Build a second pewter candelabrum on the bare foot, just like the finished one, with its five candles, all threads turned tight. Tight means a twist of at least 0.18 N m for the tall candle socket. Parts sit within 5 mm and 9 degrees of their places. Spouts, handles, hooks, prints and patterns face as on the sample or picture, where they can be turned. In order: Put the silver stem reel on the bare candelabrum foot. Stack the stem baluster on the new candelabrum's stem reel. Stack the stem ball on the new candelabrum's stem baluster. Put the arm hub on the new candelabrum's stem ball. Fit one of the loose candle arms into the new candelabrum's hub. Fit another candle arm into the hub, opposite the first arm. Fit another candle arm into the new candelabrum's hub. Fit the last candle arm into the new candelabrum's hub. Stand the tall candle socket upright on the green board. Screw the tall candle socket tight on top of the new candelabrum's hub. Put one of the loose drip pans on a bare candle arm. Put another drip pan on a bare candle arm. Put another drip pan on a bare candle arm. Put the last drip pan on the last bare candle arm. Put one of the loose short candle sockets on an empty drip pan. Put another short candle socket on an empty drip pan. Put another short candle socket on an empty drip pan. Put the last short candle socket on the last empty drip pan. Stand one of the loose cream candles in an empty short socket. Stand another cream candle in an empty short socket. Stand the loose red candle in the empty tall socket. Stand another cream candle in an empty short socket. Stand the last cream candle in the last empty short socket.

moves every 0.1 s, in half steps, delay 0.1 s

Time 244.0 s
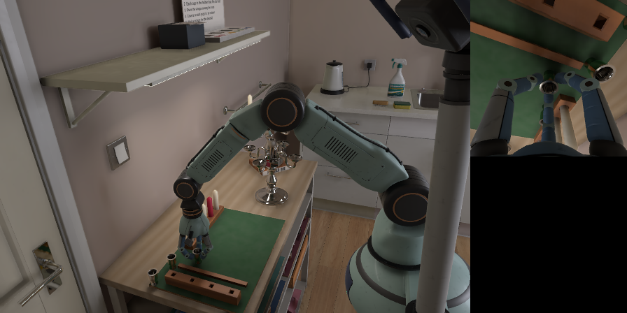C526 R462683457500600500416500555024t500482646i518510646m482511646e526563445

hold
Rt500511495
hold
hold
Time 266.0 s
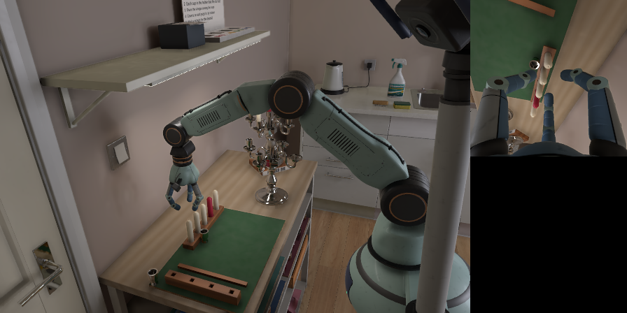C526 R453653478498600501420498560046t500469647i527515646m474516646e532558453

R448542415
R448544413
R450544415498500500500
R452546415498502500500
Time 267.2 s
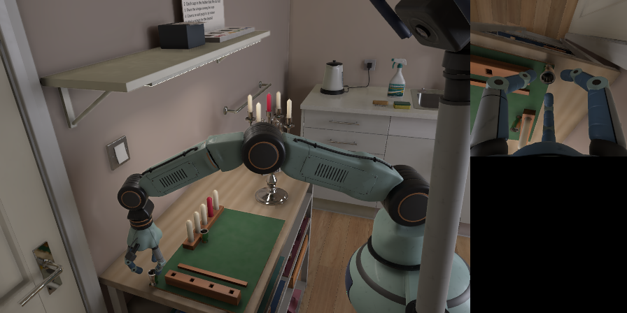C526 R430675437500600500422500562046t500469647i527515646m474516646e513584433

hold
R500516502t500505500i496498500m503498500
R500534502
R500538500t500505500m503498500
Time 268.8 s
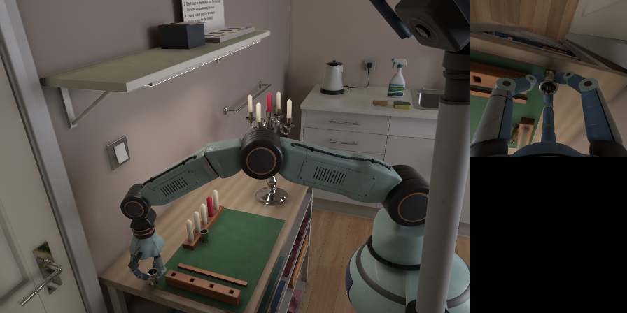C526 R431683437500600500422500562024t500481646i517509646m482510646e511588434

hold
Rm517491492
hold
Rt500510496
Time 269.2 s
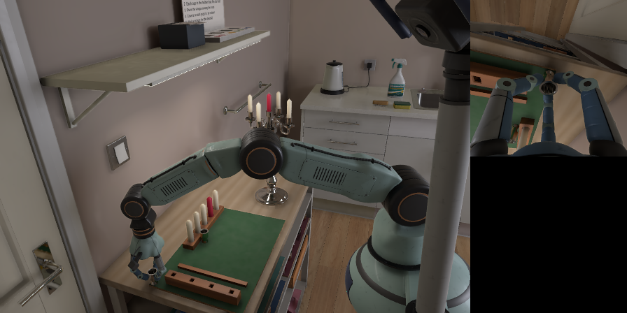C526 R431683437500600500422500562023t500481645i517508646m482510646e511588434

hold
hold
R500484500
R504468502i483494491
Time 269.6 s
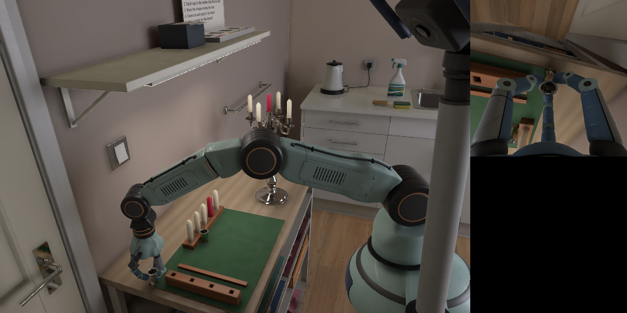C526 R431683437500600500422500562023t500481646i517508646m482509646e511588434

R514458514
R529456526
R547452542
R562450554500500502500
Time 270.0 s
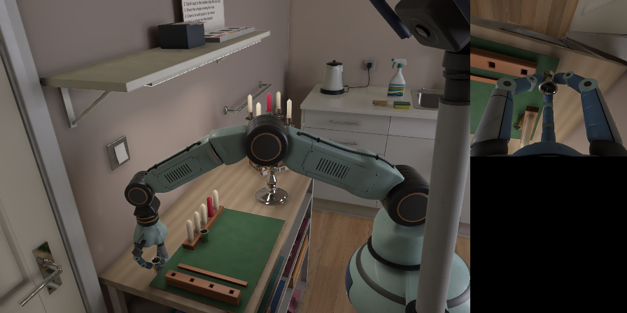C526 R435674441499600500421500562023t500481646i517509646m482509646e515580435

R571450561
R575452562
R575454564500500500500
R577456564
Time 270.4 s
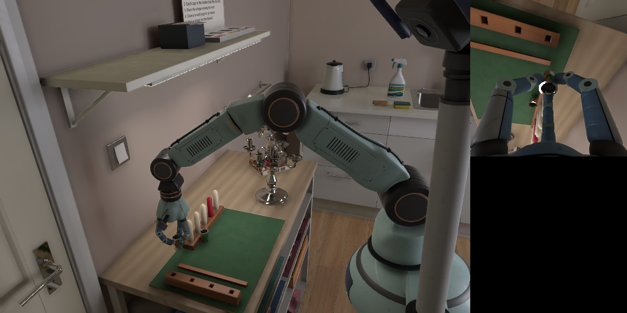C526 R450663454498600500422498562023t500481646i516509646m482509646e526562441

R579458566500500500500
R577460564500500500500
R577460564500500500500
R577460564500500500500i484494492m518492491
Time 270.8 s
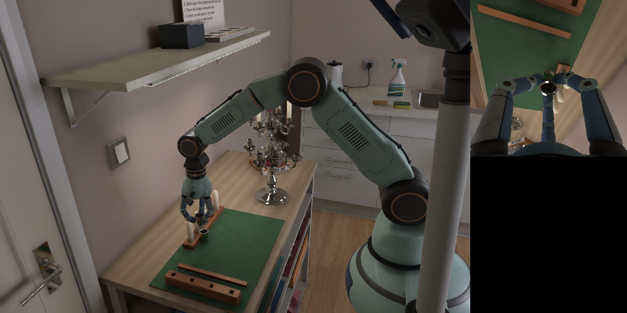C526 R467654468496600499421498562023t500481646i516509646m482509646e539549447

R577462564
R579462564
R579462566500500500500
R577464564
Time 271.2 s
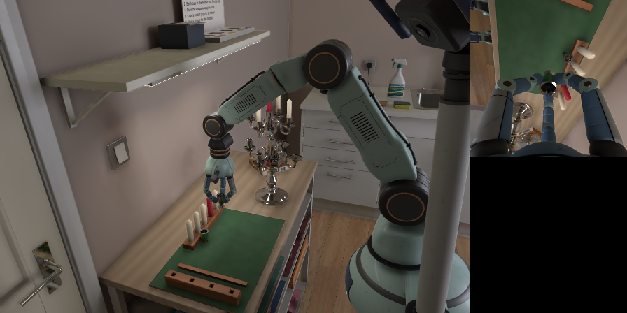C526 R484646483496600499421497562023t500481646i517509646m482510646e552540450

R579466564
R579466564
R579466564502500498500
R579468566
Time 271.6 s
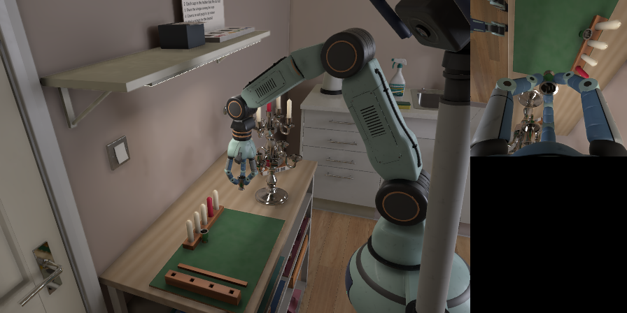C526 R501639497495600499421497562023t500481646i517509646m482510646e564535452

R581470566
R581470566
R581470566
R579472566
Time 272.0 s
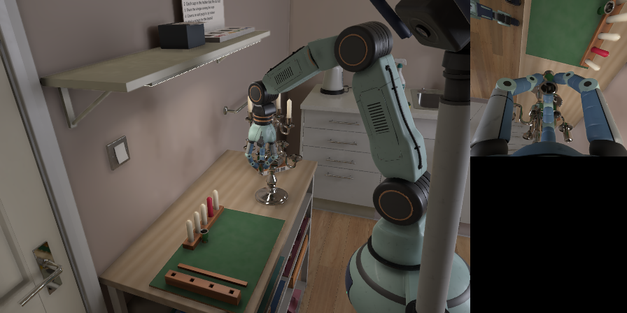C526 R518632511495600500421496562023t500481646i517509646m482510646e572532453

R578476568502500498500
R580480568
R578486568
R574492568
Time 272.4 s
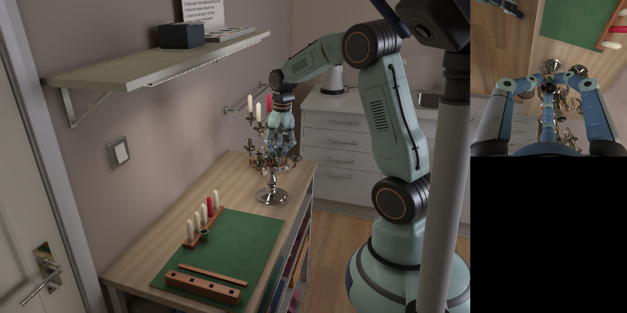C526 R536627526496600500421496561023t500481646i517509646m482510646e578531455

R565498562502500496500
R552504553i483495492m518492490
R537510541
R525510529
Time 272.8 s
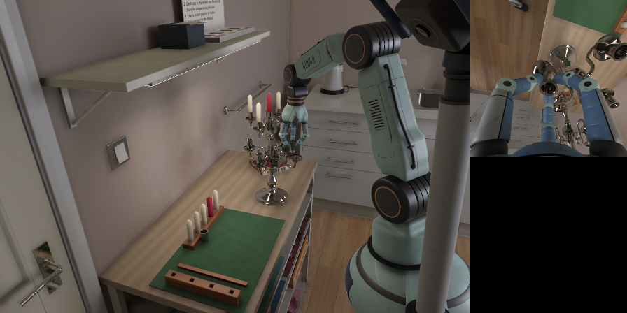C526 R549627539497600501421497561023t500481646i516509646m482510646e580533462

R512506516
hold
hold
hold
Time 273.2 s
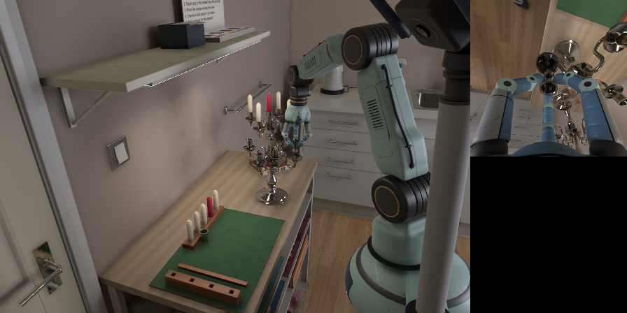C526 R551628542497600501421497561023t500481646i516509646m482510646e580534465

hold
hold
R500500496
R501502490
R499502488500500498500
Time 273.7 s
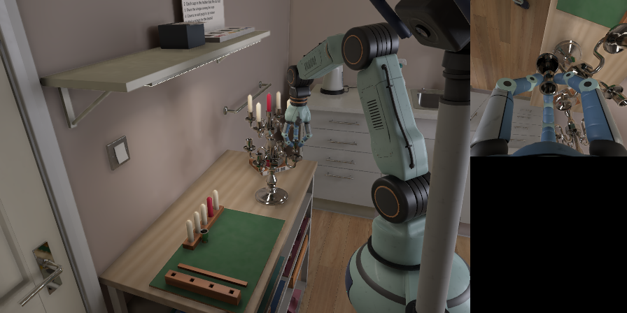C526 R551628541497600501421497561023t500481646i516509646m482510646e580534465

R499502490
R499504492
R501506492
R501506492502500498500
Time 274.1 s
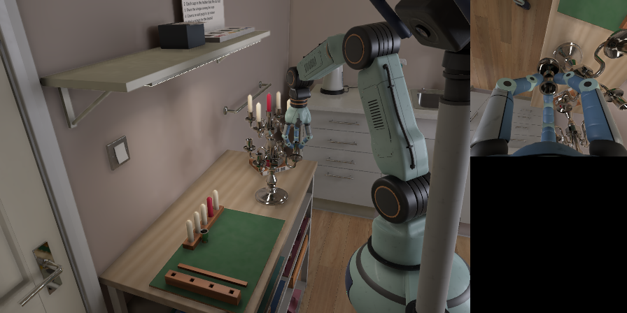C526 R551629539498600502421498561023t500481646i516509646m482510646e580533463

R499508494
R499510496m518493491
R500510500
R502510500
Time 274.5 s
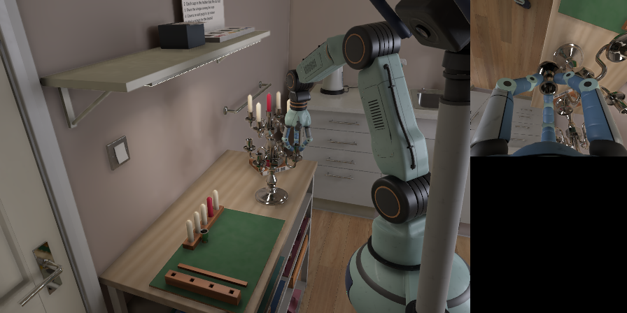C526 R551631538499600503421498561023t500481646i516510646m482510646e580533462

R500510500
R500510500
R500510500
R500510500
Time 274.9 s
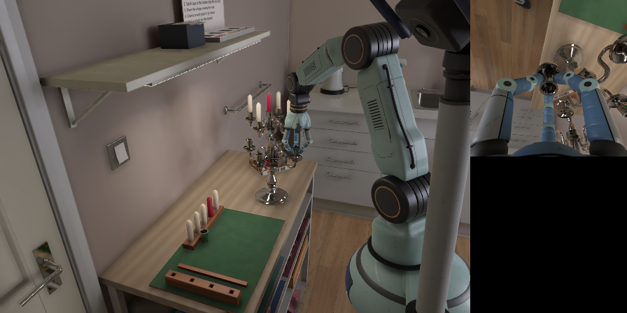C526 R551634538499600502421498561023t500482646i517510646m482510646e580533463

R500510500
R500510500
R500508500
R500500500
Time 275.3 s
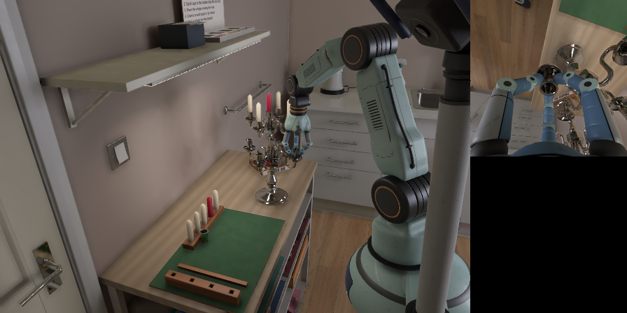C526 R551636538499600503421497561023t500482646i517510646m483510646e579534464

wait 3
R500500500
hold
Rt500508496i486495494m516493492
Rt500503499i494498498m507497497
R500498500t500499500i501500500m499500500
Rt500497500i502501500m498501500
Rt500495500i504502500m496502500
Rt500493500i506504500m495503500
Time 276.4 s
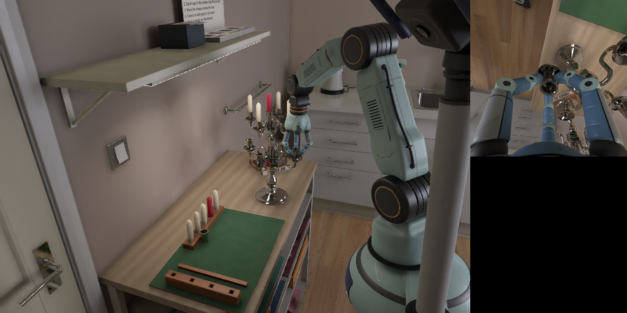C526 R551635538499600503421498561027t500480646i518510646m481511647e580534464

hold
hold
R500482500t500498500
R498466500
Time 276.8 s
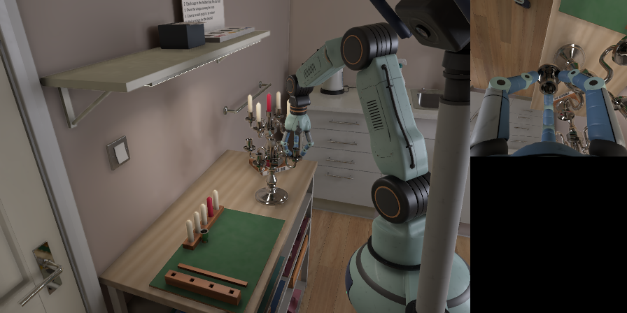C526 R551635538499600503421498561039t500473646i524514646m476514647e580534464

R496456498500502502500t500499501
R493458495500504502500
R480470485500506504500
R463488473499508506500
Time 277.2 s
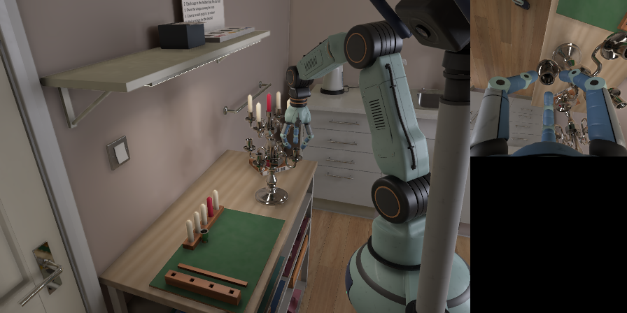C526 R551627538498600503422497563041t500472647i524514646m476514647e581532461

R447508459499512510500
R434520450499514512500
R428532443497514512500
R427538441497514510500
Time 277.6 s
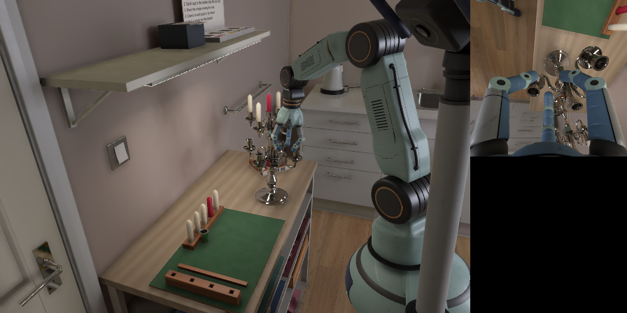C526 R540627529492600503428492569041t500472647i524514646m476514647e580531456

R427542439499516510500
R429544439499516510500
R431546439497516508500
R431548439497514508500
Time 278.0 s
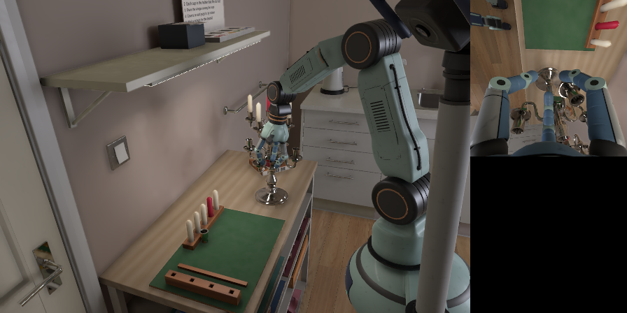C526 R524636516485599503437489577041t500472647i524514646m476514647e576531453

R429550439497514506500
R429548441497516506500
R431548441496516503500
R430550443496514503500
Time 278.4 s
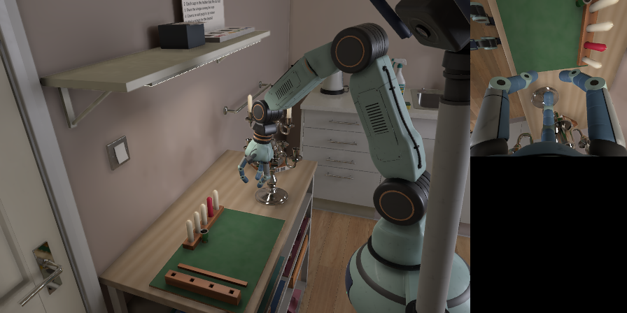C526 R508647503482598503447488584041t500472647i524514646m476514647e569533453

R428550445498514502500
R428550445498514502500
R426552449498514500500
R423552454498514500500
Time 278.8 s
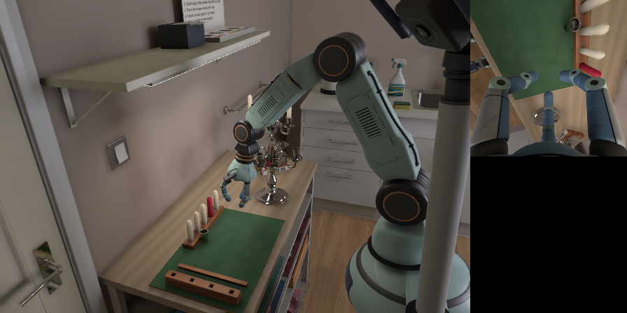C526 R493658490481598502456490589041t500472647i524514646m476514647e558538454

R420552462498514498500
R423550470498514498500
R430544483498512498500
R438536494498510498500
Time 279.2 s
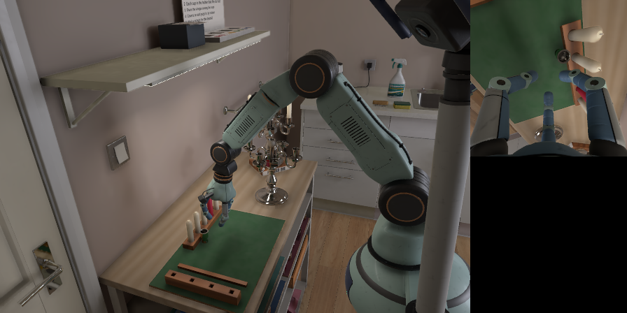C526 R476669482484599503466492594041t500472647i524514646m476514647e544547454

R453524504498506498500
R469516508500504498500
R485508506
R496502501
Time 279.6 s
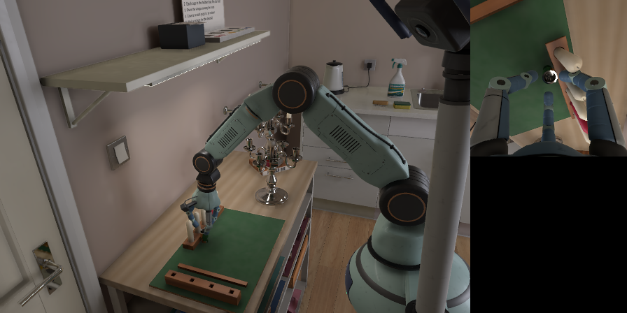C526 R465675482487599503471493596041t500472647i524514646m476514647e535556455

hold
hold
R500516502
R500530504
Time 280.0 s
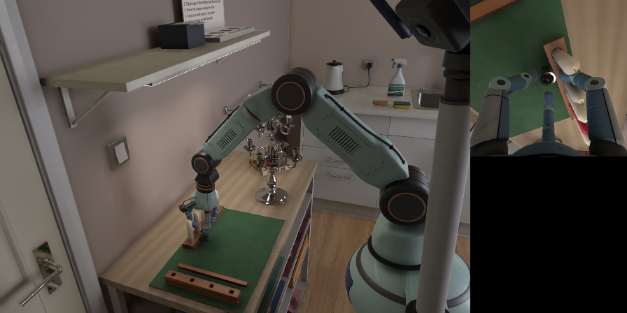C526 R465675482487599503471493596041t500472647i524514646m476514647e534557455

R500536504
R500530502
R500518500
hold
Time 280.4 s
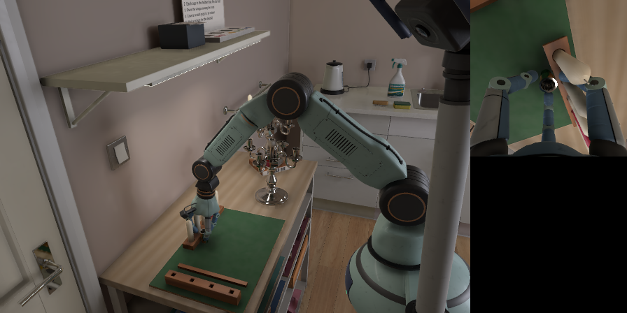C526 R465682482487599503471493596041t500472647i524514646m476514647e532560456

hold
Rt500506500i496498500m504498500
hold
Rt500506500i496498500m504498500
Rt500506500i496498500m504498500
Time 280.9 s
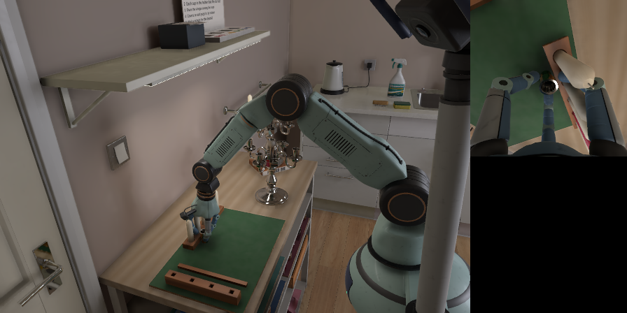C526 R465683482487599503471493596035t500476647i522513647m478513647e531561456

Rt500506500i496498500m504498500
Rt500506500i496498500m504498500
Rt500500499i496497500m500499500
Rt500504498i497498498m504497498
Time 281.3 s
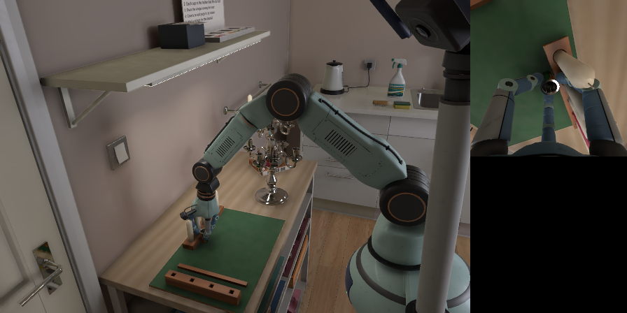C526 R465683482487599503471493596026t500481648i519511647m481511647e531561456

Rt500509496i491494495m510493495
Rt500514494i486492492m516491492
Rt500511496i489494495m512493494
R500500500
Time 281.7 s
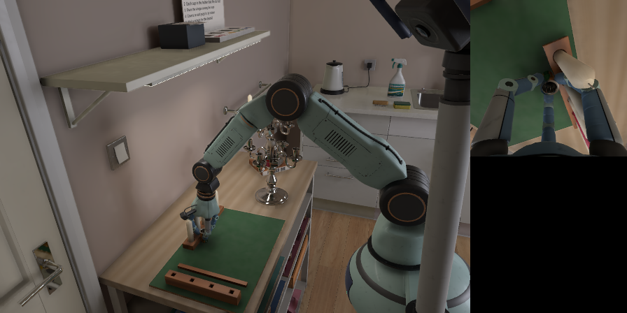C526 R465683482487599503471493596023t500482647i517510646m482511647e531561456

hold
hold
hold
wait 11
R500486500
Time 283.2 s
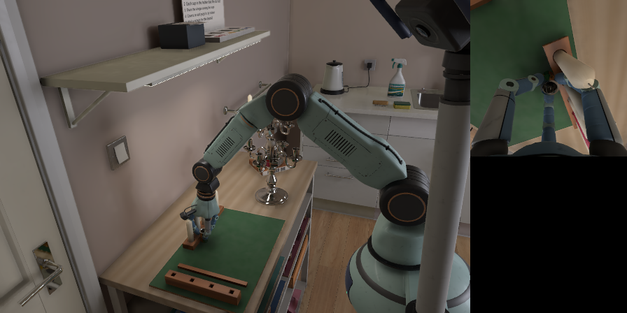C526 R465683482487599503471493596023t500483647i517510646m482511646e531561456

R504472499
R517462496502500500500
R533458494504500500500
R551448494506500501500t500511495i488494494m513490493
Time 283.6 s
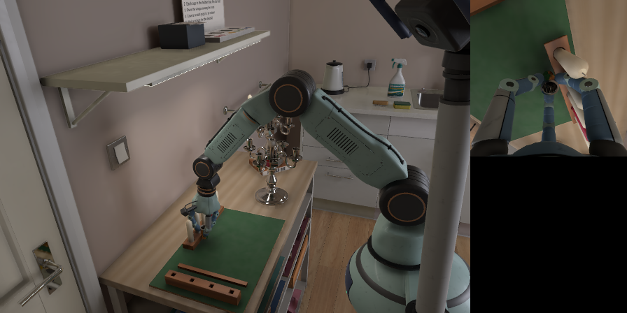C526 R466678482487599504471492595023t500483647i517510646m482511646e534557455

R567440498506500501500t500512494i486493493m514490492
R578436506506498501500t500513493i484492492m516489491
R583434514508498501500
R582436524i485491492
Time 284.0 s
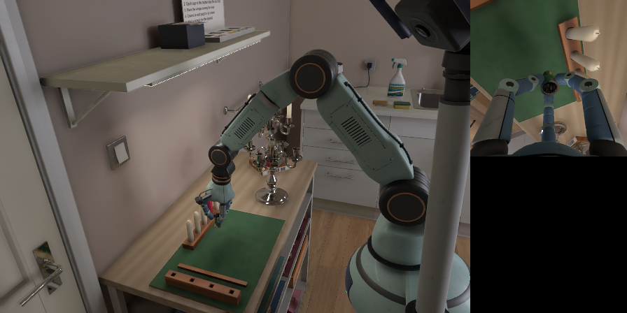C526 R480665482485599508471488595023t500483647i517511646m482511646e547544451

R581436532504500499500t500513494
R580438540504498499500
R577442546504498499500
R576444552504500500500
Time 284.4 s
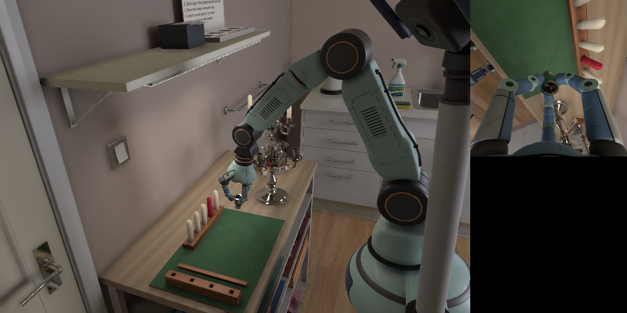C526 R497652489484598512470484594023t500483646i517510646m482511646e564534448

R573446559
R571448565502498498500
R566452569
R563454574500498498500
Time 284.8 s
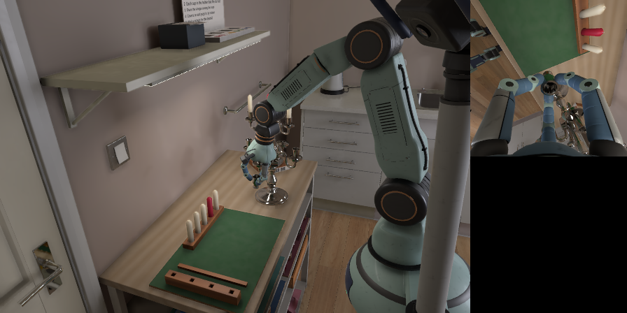C526 R513640501483598514469482593023t500483646i517510646m482511646e576529445

R561458578
R558462584498498500500
R556466585
R552470589498498498500
